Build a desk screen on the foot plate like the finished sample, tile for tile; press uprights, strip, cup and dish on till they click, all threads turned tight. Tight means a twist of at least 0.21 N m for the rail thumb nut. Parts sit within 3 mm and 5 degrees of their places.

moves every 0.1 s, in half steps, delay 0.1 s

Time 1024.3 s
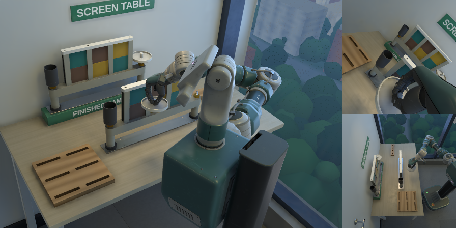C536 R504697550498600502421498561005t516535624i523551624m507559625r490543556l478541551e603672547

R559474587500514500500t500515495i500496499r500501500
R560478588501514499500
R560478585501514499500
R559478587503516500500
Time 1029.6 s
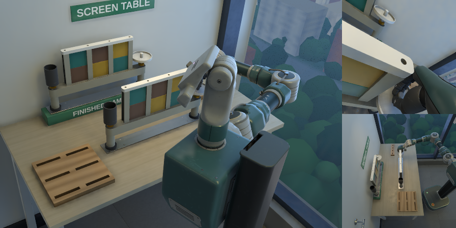C536 R550723621500600504469496595003t515536624i523550624m506559624r490543556l478541551e616668538

Rm499488496
R501520499i499494497
R501504499
R501494499
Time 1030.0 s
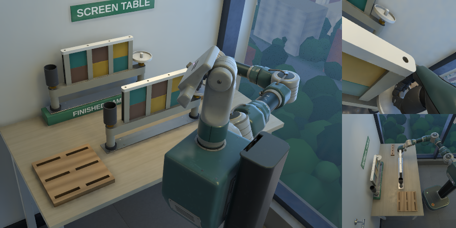C536 R550724620500600504469496595002t515537623i522547623m505559624r490543556l478541551e616668538

R501486499
R501486499
R501486499
Rt502524491m500486494
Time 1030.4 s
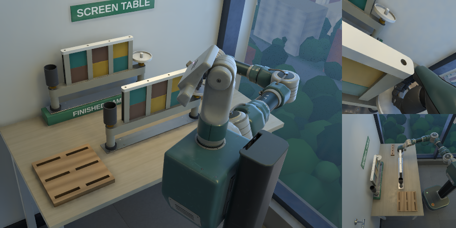C536 R550723621500600502469498595002t516536623i523547622m506559625r490543556l478541551e616668538

hold
R501488499t501518494i499497499m500489496
Rt500506498i500499500m499496499
R500488500t500499500i500500499m499500500
R501486499t500498499i500501499m499501499
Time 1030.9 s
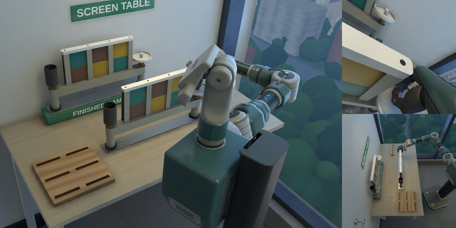C536 R550722620500600502469498595003t517536624i523547623m506560626r490543556l478541551e616668537

R501488499t499498499i500502500m500502499
R503488497t499498499i500503500m500502499
R503480497t499498500i500503501m500503500
R507456490t499492500i502515501m500508500r500498504l500500502
